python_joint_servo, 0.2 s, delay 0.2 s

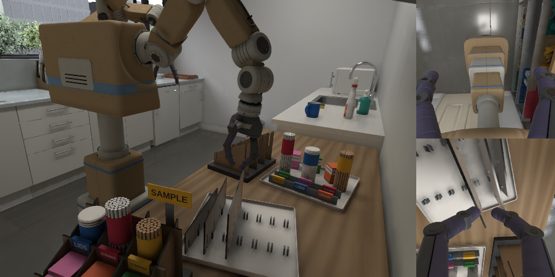R joints 34 137 -104 109 -28 28 -16, -50 -606 1016, 1 14 -99, 9 99 14, 14, tips 0 -15 146, 0 15 147. L joints 129 -13 -106 78 -74 42 -89, 347 -5 1175, 0 0 -100, 0 -100 0, 126, tips 0 75 146, 0 -74 147. Torso joints 604. Base. Camera -652 -870 1309, 81 49 -32, 52 -85 3
right.servo_j([0.598, 2.387, -1.807, 1.902, -0.497, 0.488, -0.285])
right.gripper.move(0.014)
right.move_thumb(0.000, -0.015, 0.146)
right.move_index(0.000, 0.015, 0.147)
left.servo_j([2.250, -0.219, -1.849, 1.355, -1.288, 0.733, -1.555])
left.gripper.move(0.126)
left.move_thumb(0.000, 0.075, 0.146)
left.move_index(0.000, -0.074, 0.147)
torso.move(0.604)
base.move(0.000, 0.000, 0.000)

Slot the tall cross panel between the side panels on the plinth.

right.servo_j([0.572, 2.384, -1.964, 1.787, -0.372, 0.513, -0.733])
right.move_index(0.000, 0.014, 0.147)
left.servo_j([2.249, -0.219, -1.850, 1.354, -1.288, 0.733, -1.556])
